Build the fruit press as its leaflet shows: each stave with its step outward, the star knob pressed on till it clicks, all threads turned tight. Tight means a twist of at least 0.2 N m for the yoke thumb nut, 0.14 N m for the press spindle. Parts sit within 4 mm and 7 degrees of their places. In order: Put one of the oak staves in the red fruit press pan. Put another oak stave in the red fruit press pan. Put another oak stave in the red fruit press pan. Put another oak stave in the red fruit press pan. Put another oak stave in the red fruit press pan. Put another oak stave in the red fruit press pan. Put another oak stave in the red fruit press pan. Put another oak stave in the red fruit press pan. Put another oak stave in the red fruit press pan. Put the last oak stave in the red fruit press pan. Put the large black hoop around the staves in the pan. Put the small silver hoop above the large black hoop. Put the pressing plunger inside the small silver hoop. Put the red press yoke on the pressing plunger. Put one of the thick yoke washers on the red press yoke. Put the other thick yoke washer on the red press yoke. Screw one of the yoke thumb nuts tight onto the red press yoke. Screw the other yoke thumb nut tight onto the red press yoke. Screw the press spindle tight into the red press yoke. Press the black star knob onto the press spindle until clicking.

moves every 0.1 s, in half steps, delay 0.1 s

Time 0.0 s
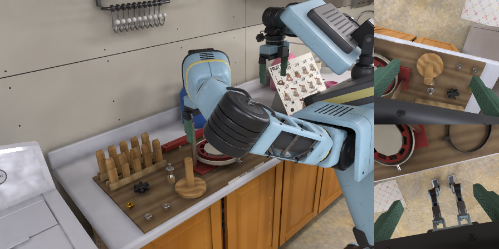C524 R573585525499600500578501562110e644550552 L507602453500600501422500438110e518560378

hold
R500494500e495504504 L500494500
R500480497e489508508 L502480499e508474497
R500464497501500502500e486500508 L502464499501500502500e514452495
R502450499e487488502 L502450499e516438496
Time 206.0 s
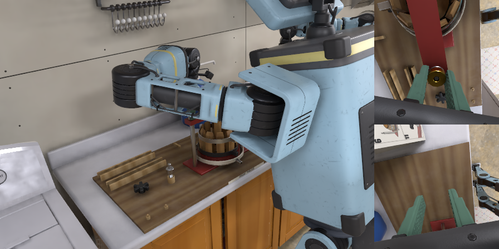C524 R602605586500600500563500423037e676552563 L495610506500600500518500402026e460555438

L500500500500538500500
L500500500500544500500
L500500500500572500500
L500502500502600501500
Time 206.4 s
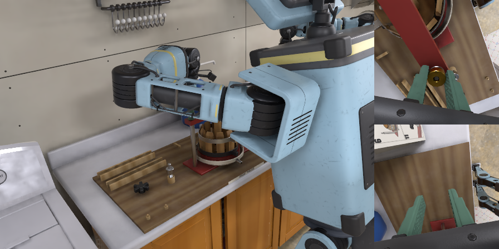C524 R602605586500600500563500423037e676552563 L495610506500600500491500400026e460556438

L500502500502614501500e498504499
L500502500500618500500
L500502500499618502500
L500502500500618503500
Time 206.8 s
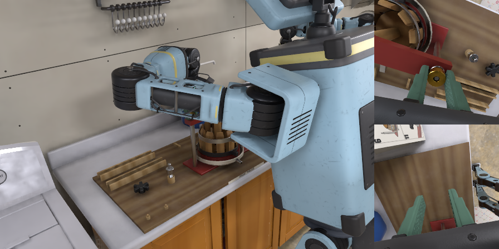C524 R602605586500600500563500423037e676552563 L495610506501600500416501446026e460558438

L500500500502620501500e500506500
L500500500500612500500
L500500500499570502500
hold
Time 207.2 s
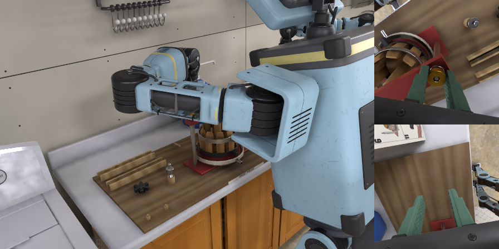C524 R602605586500600500563500423037e676552563 L495610506501600500402501519026e459559438

hold
hold
L500500500501454498508
L500500500501408498500e500492497
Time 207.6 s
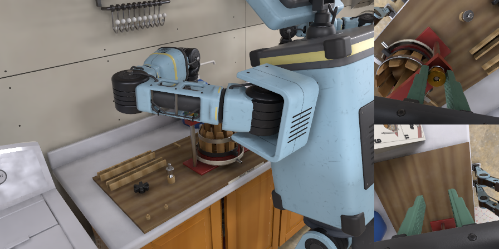C524 R602605586500600500563500423037e676552563 L495610506500600500403500526026e459559438

L500500500500388500500
L500500500498388499500
L502500501500388497500e501490498
L500500500501388498500
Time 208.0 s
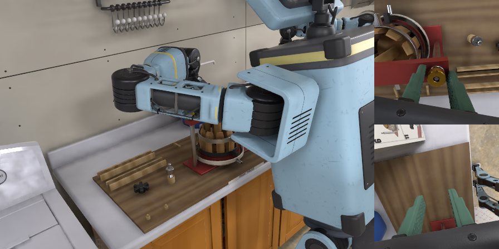C524 R602605586500600500563500423037e676552563 L495610506500600500415500447034e460558438

L500500500500388500500
L500502500498388499500
L500500500498388499500e501488498
L500500500500388500500
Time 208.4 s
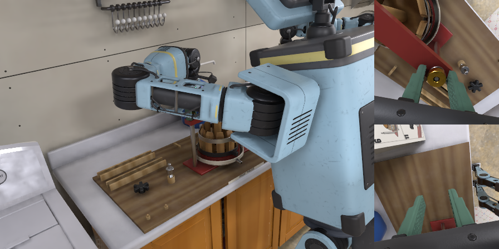C524 R602605586500600500563500423037e676552563 L495610506500600500472500404034e460557438

L500498500500388500500
L500500500501388498500
L500500500501388498500e500488497
L500500500500388500500
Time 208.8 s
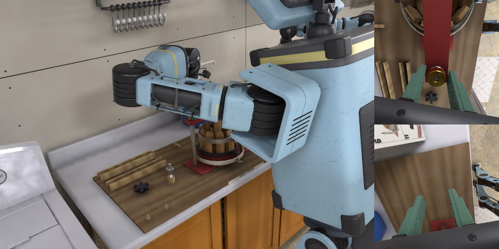C524 R602605586500600500563500423037e676552563 L495610506500600500561500421034e460554438

L500500500500388500500
L500498500500388500500e502484497
L498500499500388497500
L500500500501388498500
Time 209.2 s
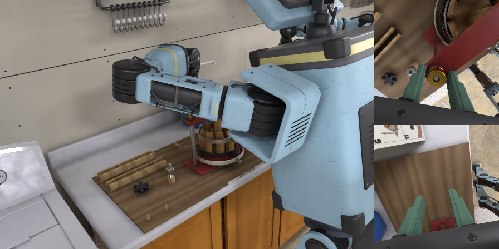C524 R602605586500600500563500423037e676552563 L495610506500600500598500482034e460552438

L500502500500388500500
L500500500500388500500e504486501
L500500500498388499500
L500498500500388497500
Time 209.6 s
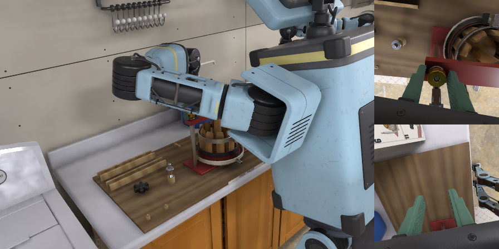C524 R602605586500600500563500423037e676552563 L495610506500600500572500569034e461549438

L500500500501388498500e503486500
L500500500500388500500
L500500500500388500500
L500500500500396500500
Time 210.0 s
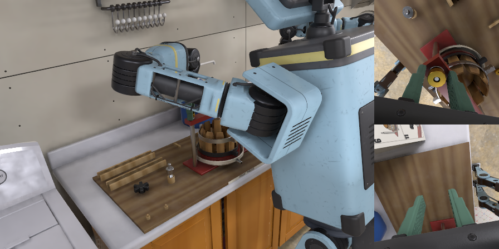C524 R602605586500600500563500423037e676552563 L495610506500600500497500600034e462546438

L500500500498434499500
hold
hold
hold
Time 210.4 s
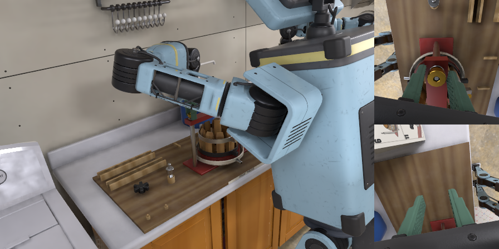C524 R602605586500600500563500423037e676552563 L495610506500600499458501591034e462546438

L500500500502546501489e500498497
L500500500502592501500
L500500500500612500500
L500500500500612500500
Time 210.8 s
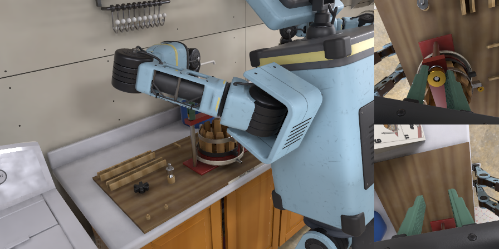C524 R602605586500600500563500423037e676552563 L495610506500600500501500600026e462547438

L500500500500612500500
L500500500500612503500e497508500
L500500500502612501500
L500500500500612500500
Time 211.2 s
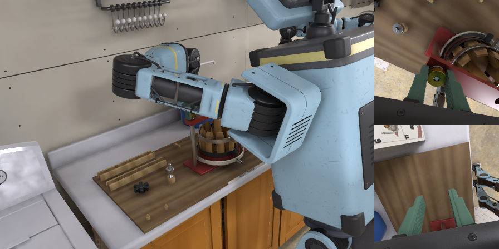C524 R602605586500600500563500423037e676553563 L495610506500600500575500566026e461550438

L500500500500612500500e498508499
L500500500502608501500
L500500500502582501500
L500500500499554502500
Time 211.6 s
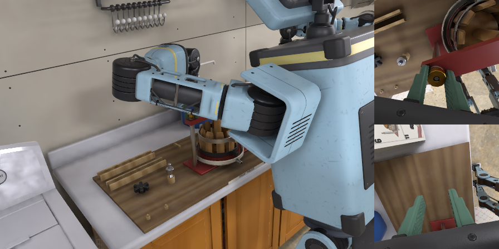C524 R602605586500600500563500423037e676552563 L495610506500600500600500501026e461551438

L500500500499540502500
L500500500500536500500
L500500500500536500500
L500500500500542500500
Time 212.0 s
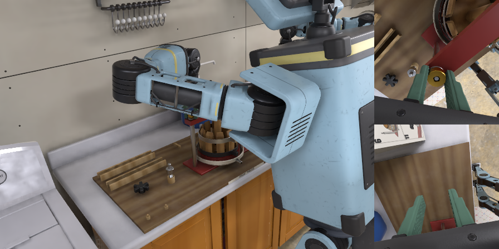C524 R602605586500600500563500423037e676552563 L495610506500600500594500466026e460553438

L500500500500568500500
L500500500502596501500e498504499
L500500500502608501500
L500500500500612500500
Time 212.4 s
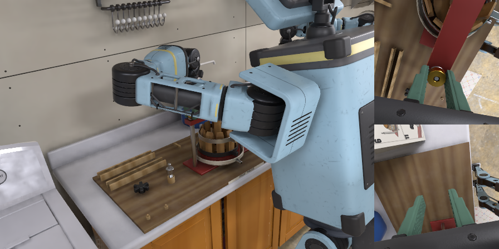C524 R602605586500600500563500423037e676553563 L495610506500600500558500419026e460554438

L500500500500612500500
L500500500500612503500e500504500
L500500500500612503500
L500500500500612500500
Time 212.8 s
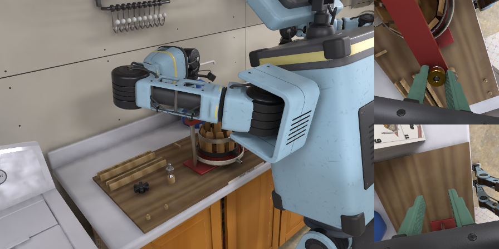C524 R602605586500600500563500423037e676552563 L495610506500600500489500401026e460556438

L500500500500612500500
L500500500500612500500e500504500
L500500500500612500500
L500500500500486500500
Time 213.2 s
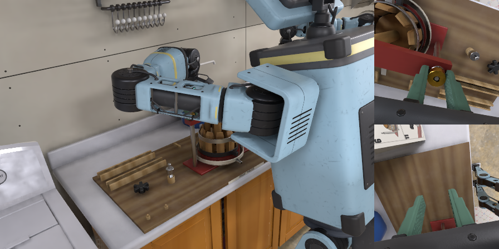C524 R602605586500600500563500423037e676552563 L495610506501600500419501441027e460558438

hold
hold
hold
hold
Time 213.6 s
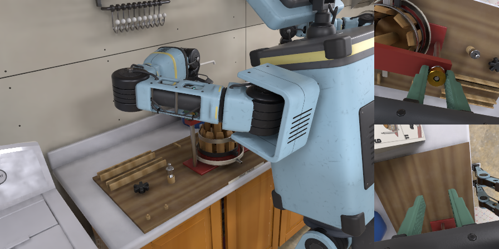C524 R602605586500600500563500423037e676552563 L495610506500600500423500436026e460558438

L500500500500500500490
hold
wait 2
L500500500500502500500
L500500500500514500500
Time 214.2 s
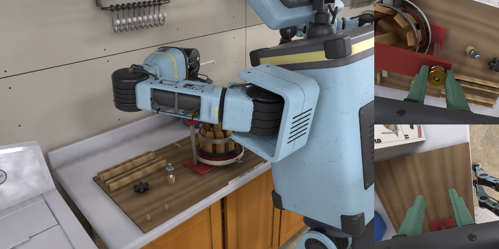C524 R602605586500600500563500423037e676552563 L495610506500600500423500436026e460558438

L500500500500530500500
L500500500500538500500
L500500500500538500500
L500500500500526500500
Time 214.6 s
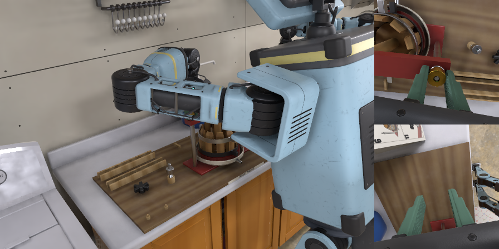C524 R602605586500600500563500423037e676552563 L495610506501600500412500453026e460559438

hold
hold
L500500500500502500511
hold
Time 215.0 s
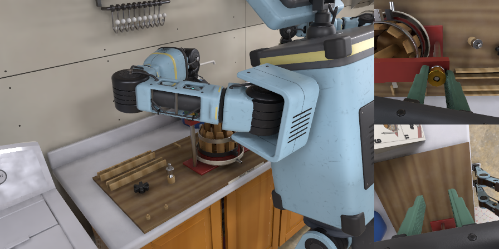C524 R602605586500600500563500423037e676552563 L495610506501600500408500460027e460559438

hold
hold
hold
hold
R494484501 L497484498500496500500
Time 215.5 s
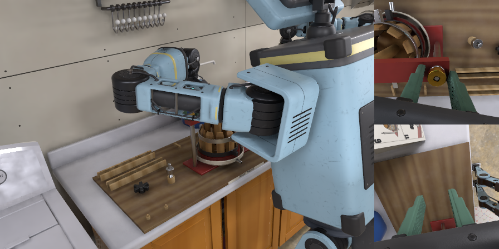C524 R602605586500600500563500423037e676552563 L495610506501600500408500460037e460559438

R483470499499500502506 L492466491500488500511
R448466495498502503500 L470456471500472500500
R412478492498506503500 L446462449500458500500
R393502487498510503500 L433494440500448500500e482498420
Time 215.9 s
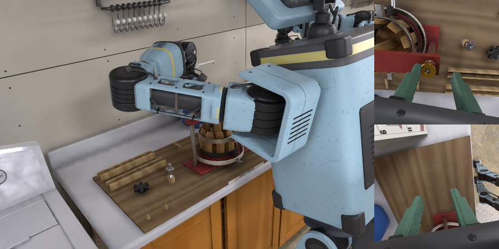C524 R592599585498600499562500421043e667548566 L489602500500600500417500444048e458556430

R390526485498514503500 L432534441500442500500e485514419
R396542484498518503500 L442566451500438500500e488530432
R398550483499520504500 L456584462500436500500e492536448
R402558482498522506500 L468598472498440499500e494540465
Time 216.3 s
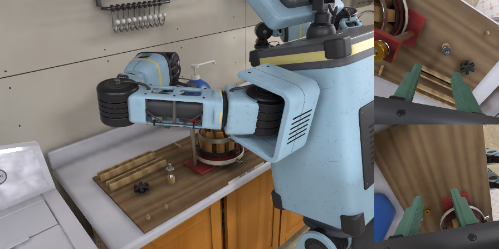C524 R571606581496600497553500416043e652545570 L478612490500600500446500416048e456559418

R401556480498522506500 L475598480500444500500e497538475
R402560482499524504500 L483598486500452500500e498538486
R402560482501524506500 L491586493502464501500
R407564483499522507500e413524495 L498562496500480500500
